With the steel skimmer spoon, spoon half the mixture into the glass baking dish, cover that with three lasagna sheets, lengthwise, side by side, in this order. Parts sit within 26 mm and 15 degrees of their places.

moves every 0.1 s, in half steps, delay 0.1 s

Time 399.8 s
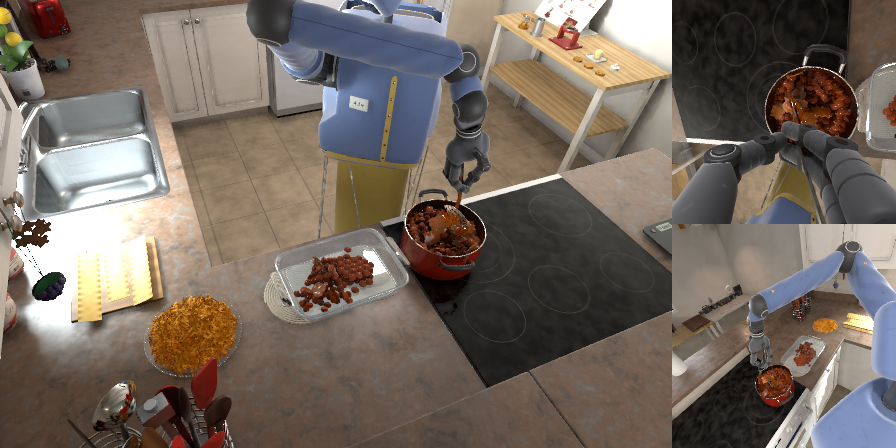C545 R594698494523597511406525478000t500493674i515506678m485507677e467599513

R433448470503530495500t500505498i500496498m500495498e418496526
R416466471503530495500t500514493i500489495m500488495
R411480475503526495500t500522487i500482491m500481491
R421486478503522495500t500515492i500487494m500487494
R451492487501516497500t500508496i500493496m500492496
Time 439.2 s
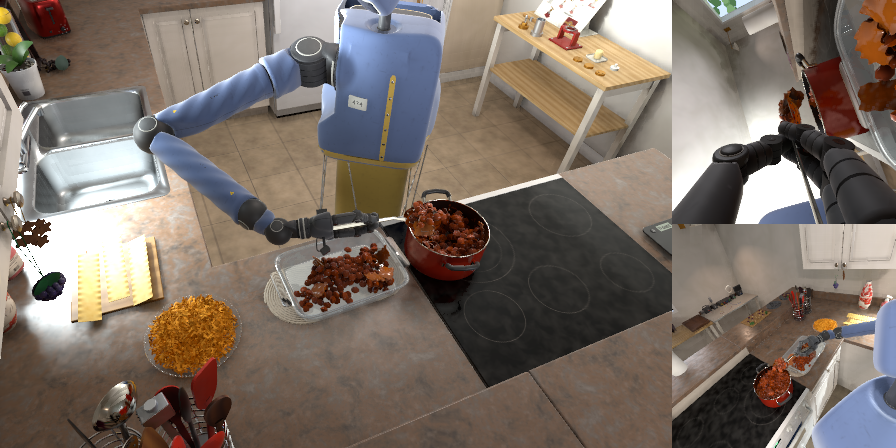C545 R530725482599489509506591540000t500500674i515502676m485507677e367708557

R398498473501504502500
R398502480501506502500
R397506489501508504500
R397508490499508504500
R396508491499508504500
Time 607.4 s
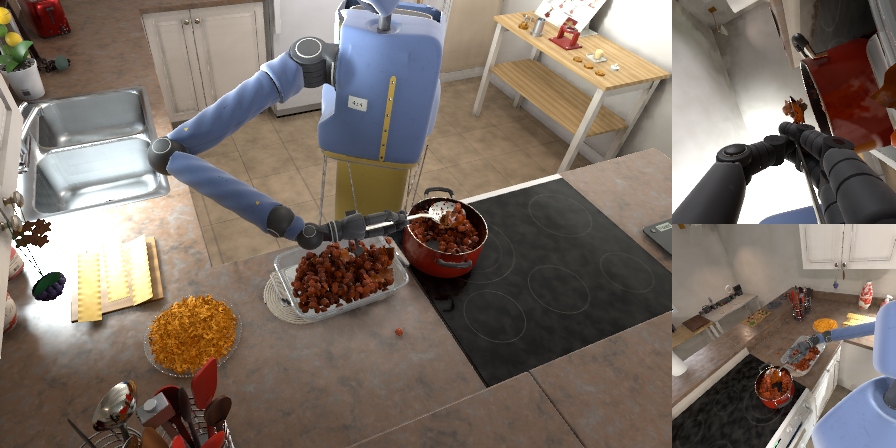C545 R553726486597490520501591542000t500504673i515502677m485505678e381718541

hold
hold
hold
hold
hold
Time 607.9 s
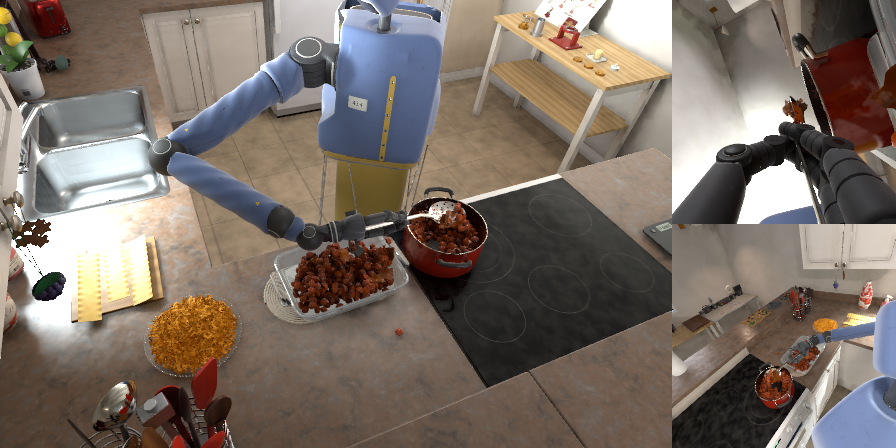C545 R553726486597489520502591542000t500504673i515502677m485505678e381718541

hold
R501484502498500511500
R499468503496500525500e482418491
R499456503492500532500
R501456504491500537500
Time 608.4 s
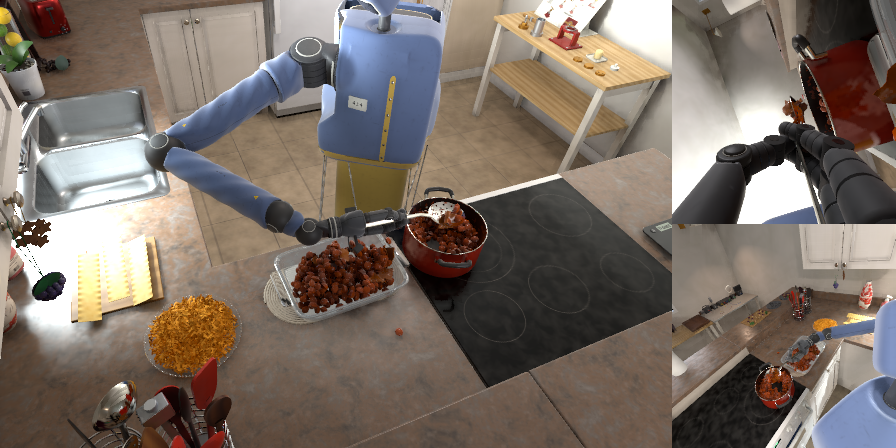C545 R553724486598497520494591541000t500504673i515502677m485505678e379710540

R506458506492498539500
R510458505492498539500
R515462506492500539500
R520464508490500539500
R522472509491500537500
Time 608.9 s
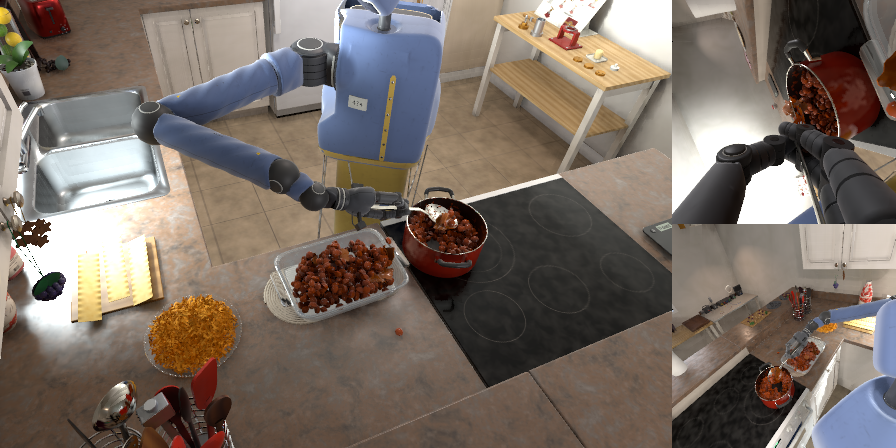C545 R554714487592535519460585534000t500504673i515502677m485505678e382675532

R526478508491498537500
R528486507492498539500
R532494508492500539500e567386462
R535504509492500539500e576394462
R535512509491500535500
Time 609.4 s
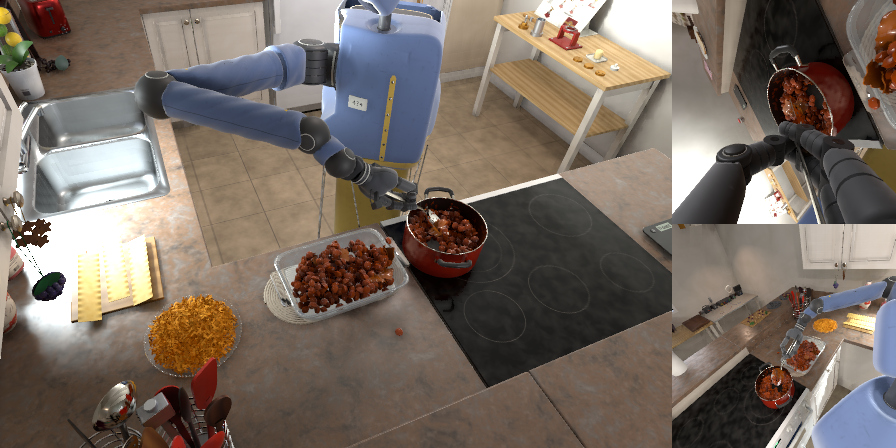C545 R560711489577562516436572528000t500504673i515502677m485505678e394653523

R529528509493500528500
R522540507496500518500
R515550506
R510554505501500497500
R506552506504500486500
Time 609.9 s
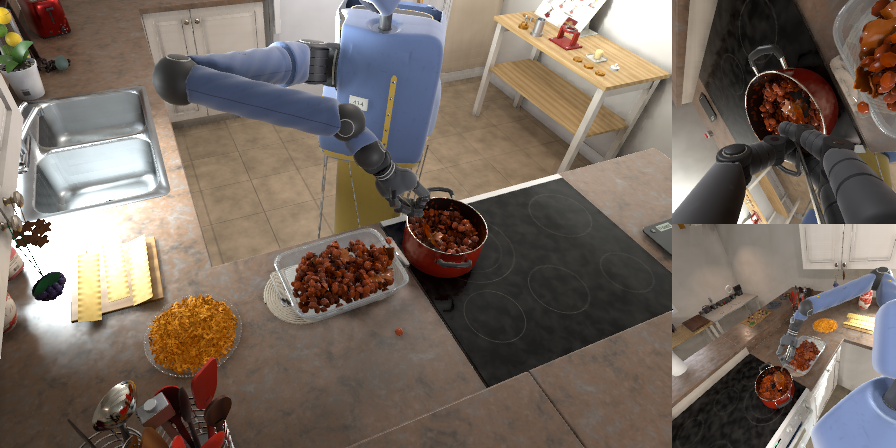C545 R566720490562578512422558525000t500504673i515502677m485505678e409641515

R506544504505500477500e460582507
R515532508505500477500e466578505
R529524511503502484500
R543518515501500491500
R549512515501500496500
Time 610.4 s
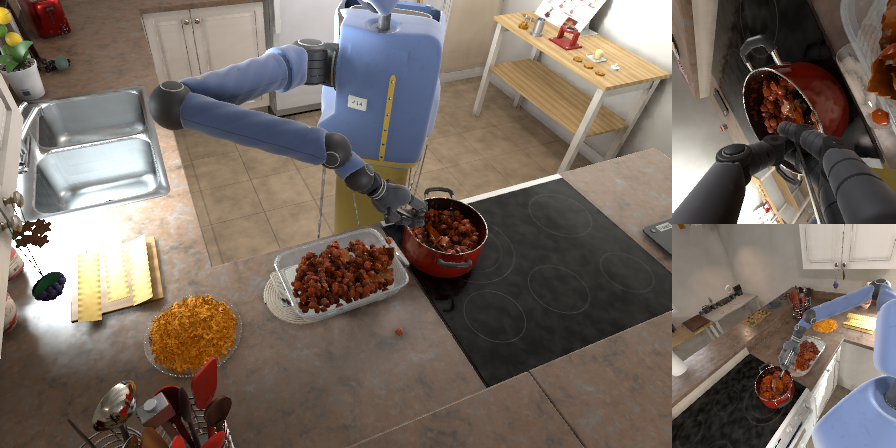C545 R570730491574566515433569527000t500504673i515501677m485504677e404660513

R550508517499500498500
R550508517501500496500
R539506514501500491500
R522502509504500486500
R503494508506500481500
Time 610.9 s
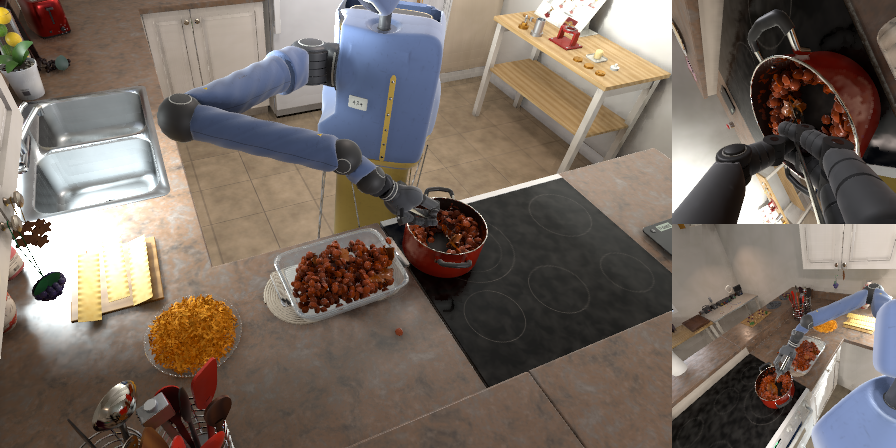C545 R579731493577563515436572527000t500504673i515502677m485505677e408664510

R488488502507500477500
R476484498506500475500
R468484494507498472500e439564544
R461490490508498468500
R453498486507500466500
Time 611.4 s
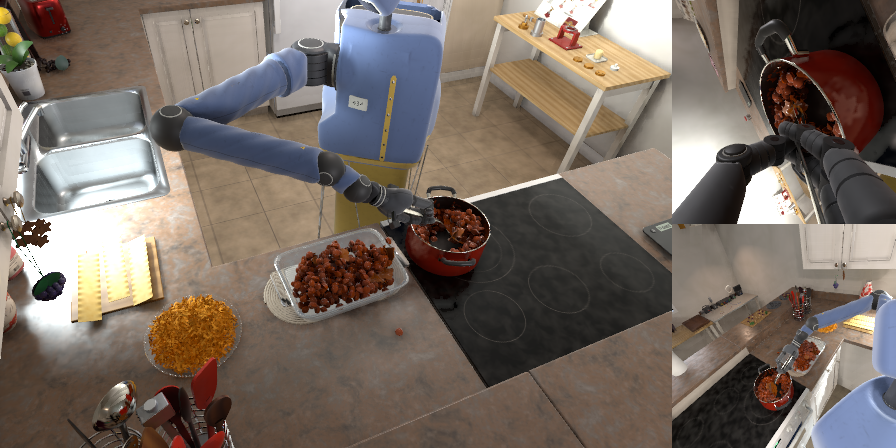C545 R575729493586548518449580530000t500504673i515502677m485505678e398676517

R449508488509500463500
R447514488508500461500
R454516488509500459500
R460512488509502459500e469598557
R470502491509500463500e480586547
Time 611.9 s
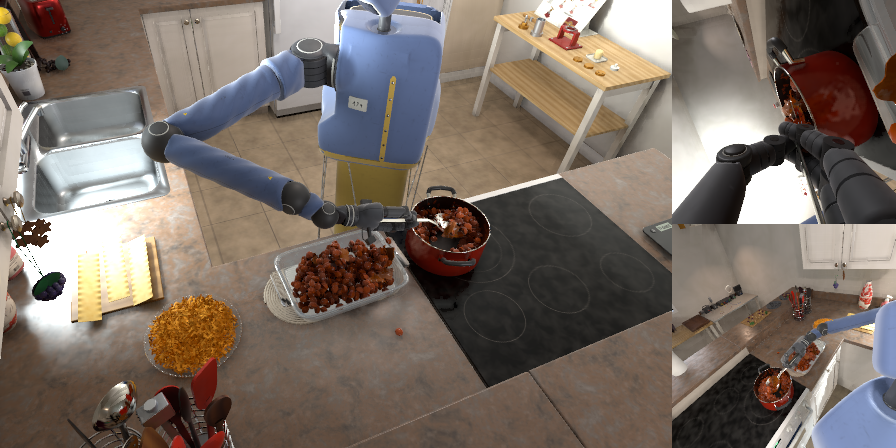C545 R561730490596518520476590536000t500504673i515502677m485505678e384700532

R475490494507500466500e488576540
R481480494507500472500e490562533
R485474494506500479500
R493482498502500487500
hold
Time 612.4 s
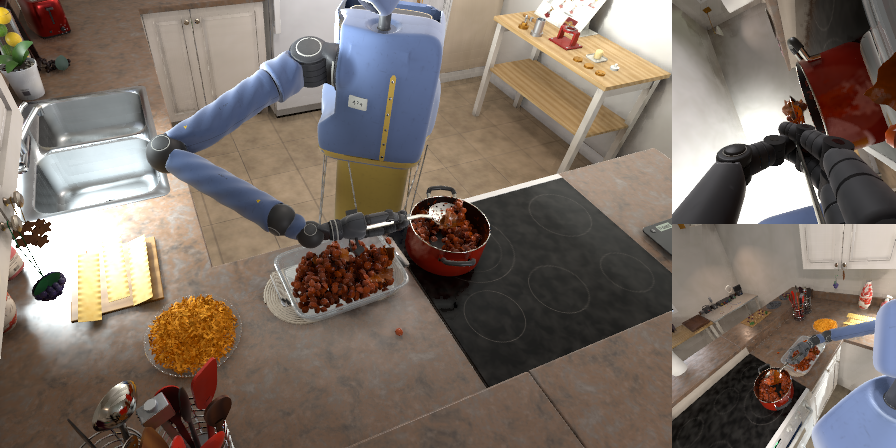C545 R553727487597491521499591542000t500504673i515502677m485505678e380716541

hold
hold
hold
hold
hold
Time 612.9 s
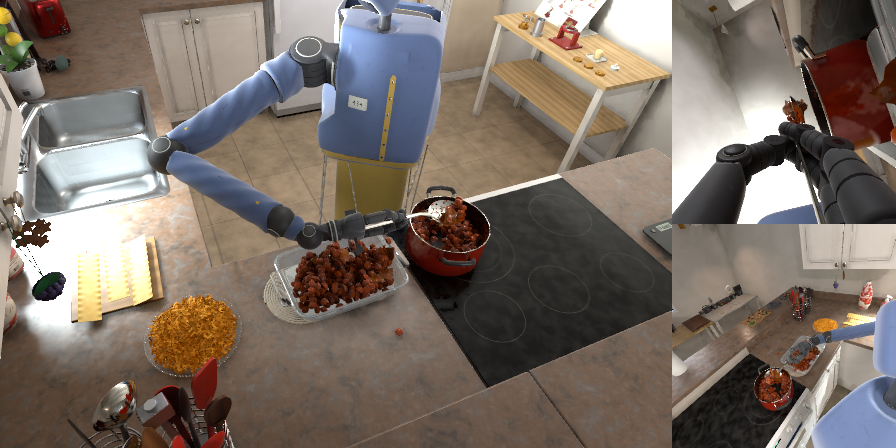C545 R553726487597489520502591542000t500504673i515502677m485505678e380717541

R480498496502502499500
R451498491504506499500
R421498485504508499500
R405498482506510498500
R397498478506510500500
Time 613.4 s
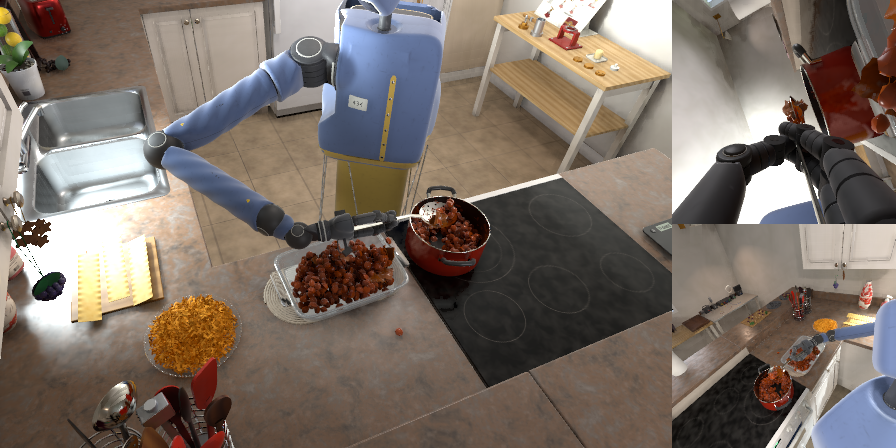C545 R540726484598488516504590544000t500504673i515502677m485505678e372716553

R396500480506510500500e453484573
R392500482504510501500e455478572
R394502487503510503500
R395504495502508506500
R395506502501508508500
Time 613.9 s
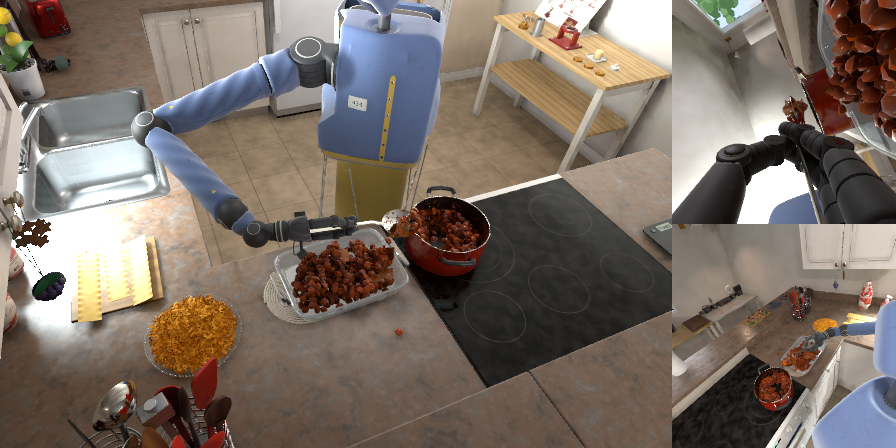C545 R514727480599490506506588547000t500504673i515502677m485505678e362711569

R398508505500508513500
R399508509499506515500
R410504507498506518500e473442558
R424498507498504524500e479438545
R457484504496502531500
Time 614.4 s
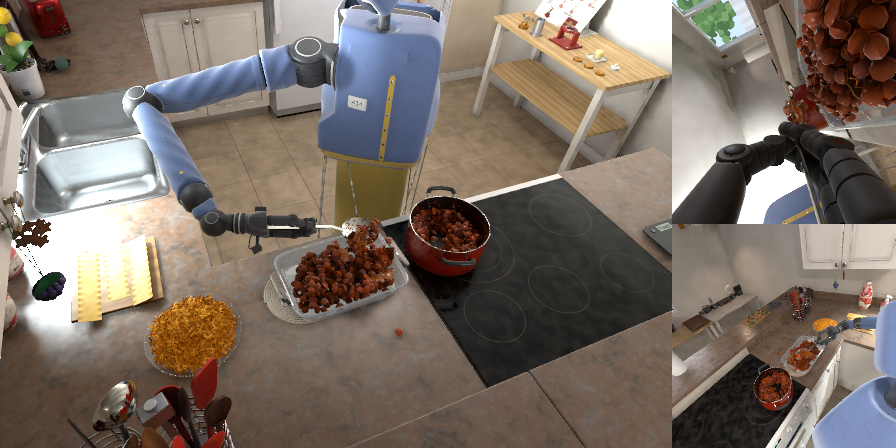C545 R486730481600502499499588547000t500504673i515502677m485505678e353699587

R490476501496500537500
R515472501496498539500
R528472501498498539500
R535472503499498540500
R537468502497498541500
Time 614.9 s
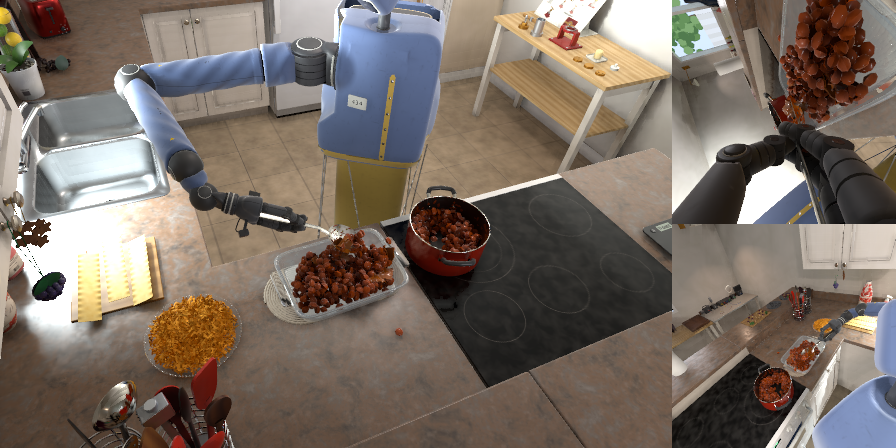C545 R483726481594533497472585545000t500504673i515502677m485505678e352683587

R541464503496498539500
R545460502498498539500
R551456502501498540500e538414426
R555456500501498540500
R557460500499500540500
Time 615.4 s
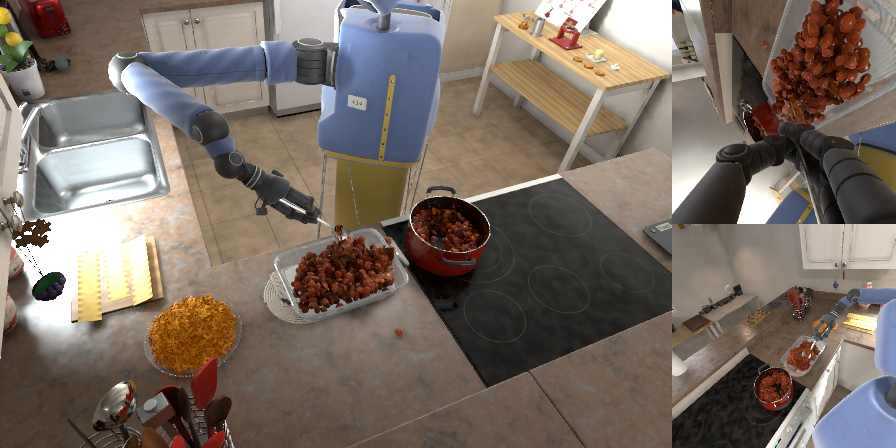C545 R493718481577564498443570543000t500504673i515502677m485505678e358665571

R560464503500500542500
R565468503501498542500
R566474501501498540500
R568480500501500540500
R568484502501500540500e615398417
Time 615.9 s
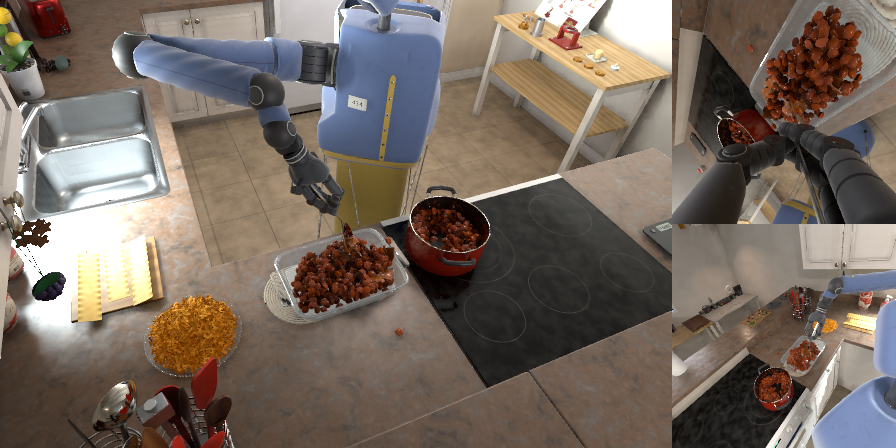C545 R507710481549587498421545542000t500504673i515502677m485505678e377639548

R569488504500500538500
R565492503500500536500
R552498504500500530500e614426449
R539500502499498523500e589438470
R520498502t500514491i500483491m500483491e550466485
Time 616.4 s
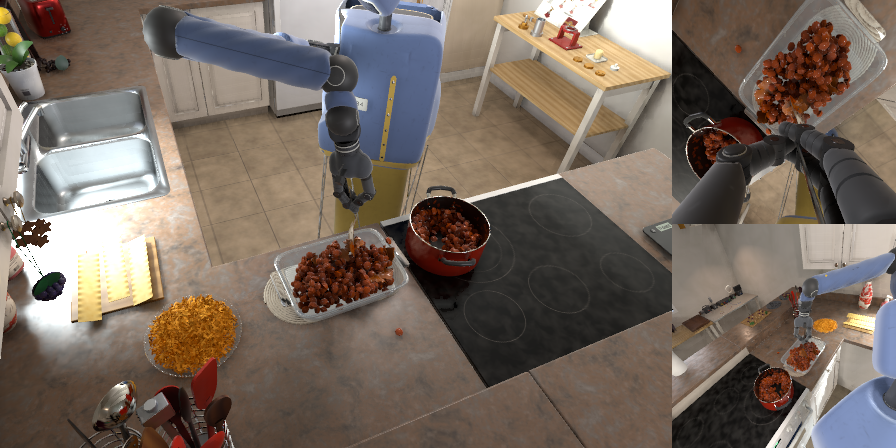C545 R522709481518598498411517542000t500504673i515502677m485505678e408615529

Rt500511493i500485493m500485493e515492495
R501498502500500500500t500509495i500487494m500487494
hold
hold
hold
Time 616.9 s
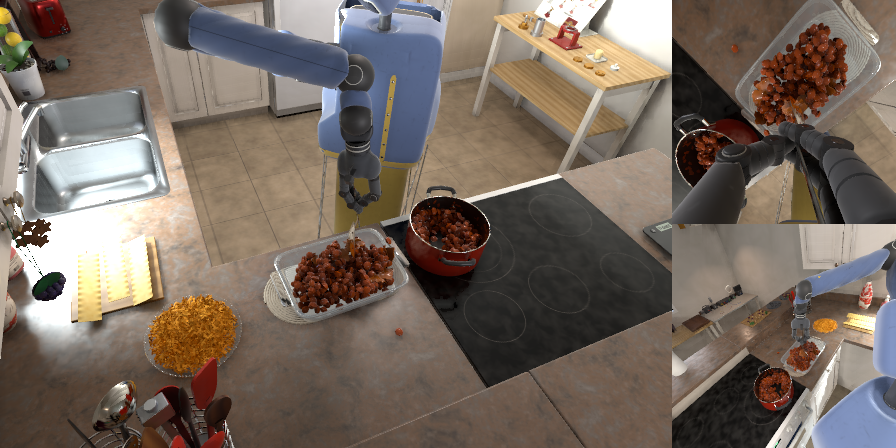C545 R524709481513599498410513542000t500504673i515502677m485505678e415610527

hold
hold
hold
hold
hold
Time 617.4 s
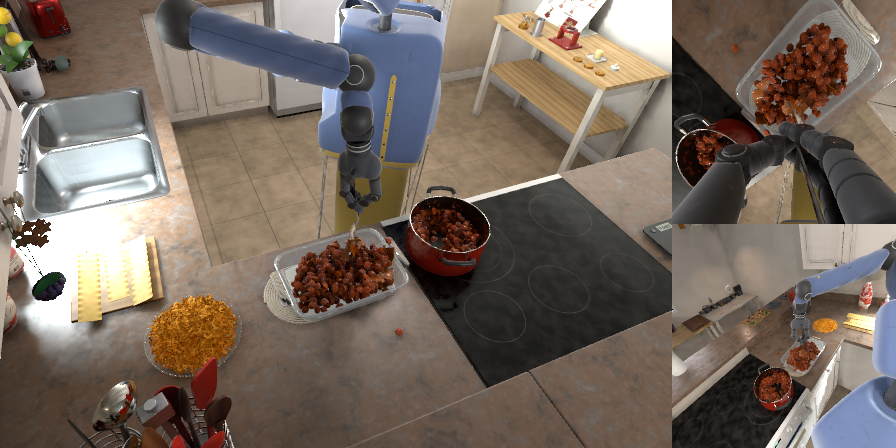C545 R524709481513599498410513542000t500504673i515502677m485505678e415610527

hold
hold
hold
hold
hold
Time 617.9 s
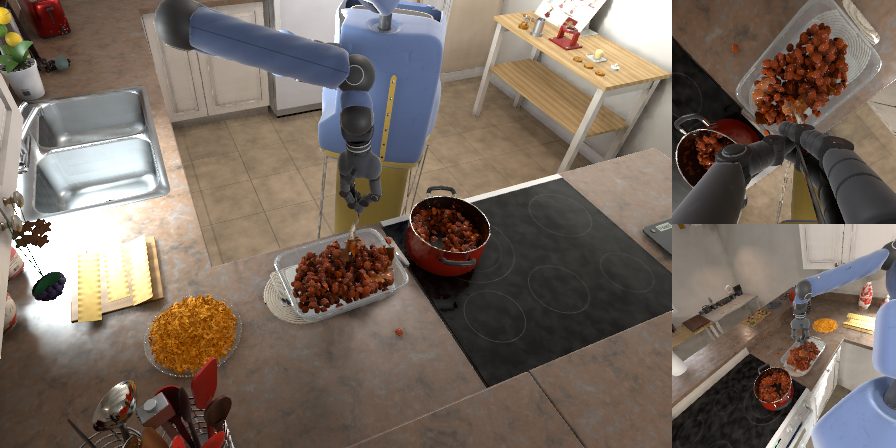C545 R524709481513599498410513542000t500504673i515502677m485505678e415610527

hold
hold
hold
R510464503500498500500e508462523
R519430506503494495500e509442539
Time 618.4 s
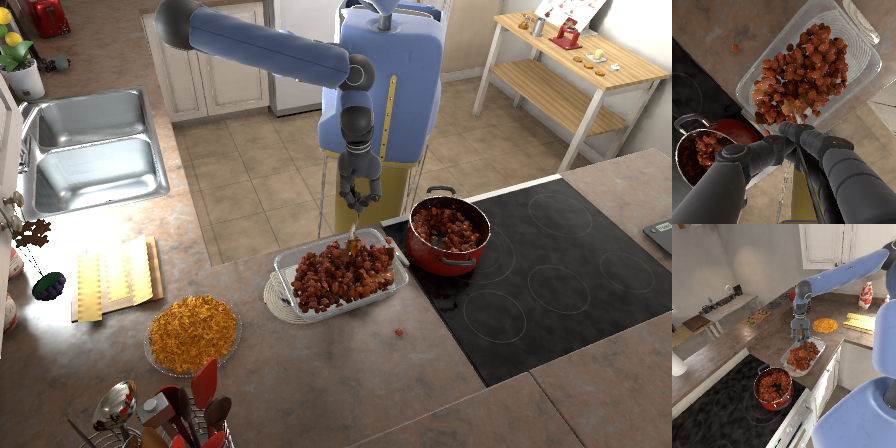C545 R524709481513599498410513542000t500504673i515502677m485505678e415610527

R533420510502488489500t500511494i500486493m500486493e498464530
R544434512504482482500t500513492i500484492m500485492e485500511
R553448507507478477500t500515491i500482491m500483491e480518498
R557460506506476475500t500516489i500482490m500482490e481542481
R566472507506478475500t500516490
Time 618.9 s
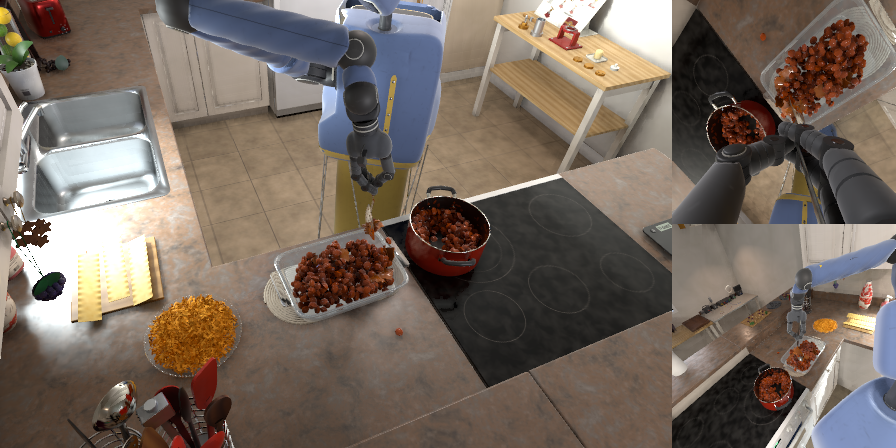C545 R533692483525597504408523531000t500504673i515502677m485505678e415603532

R572484512507480477500
R581498515506482479500m500482491
R587512515504484482500
R589518514503486484500
R587522515503486484500
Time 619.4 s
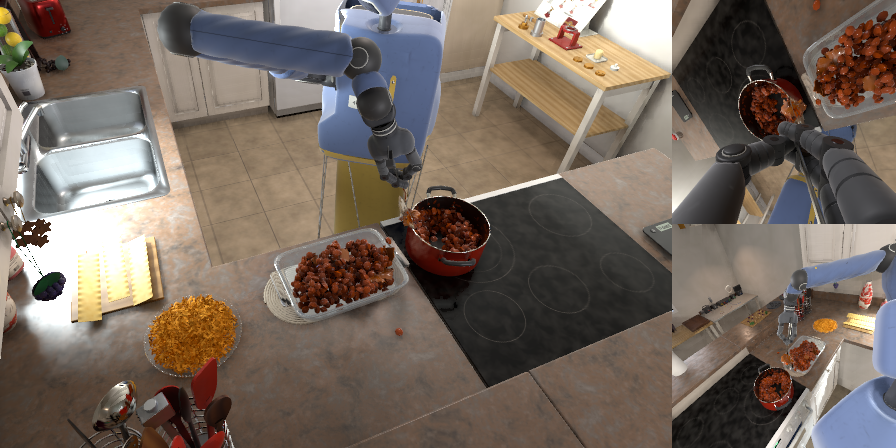C545 R555690486542589516410540514000t500504672i515502677m485505677e420616520

R587524515505486484500
R580530511505488484500
R546550504505492484500e500564468
R506572494505496484500
R479584488505498484500
